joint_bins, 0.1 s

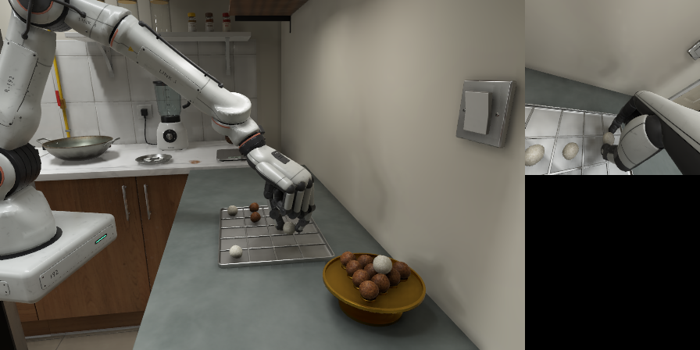R joints -18 19 110 -56 31 65, 668 138 59, 1 0 -100, 96 -28 1, 12, tips 21 43 176, 22 89 178, 10 62 92, -14 60 82, -31 59 74. Torso joints 533. Base. Camera 727 -586 397, -16 94 -29, 99 16 -2

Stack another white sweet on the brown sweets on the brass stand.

135 132 116 141 133 105 0 128 128 128 128 128 128 128 128 128 128 128 128 128 128 128 128 128 128 128
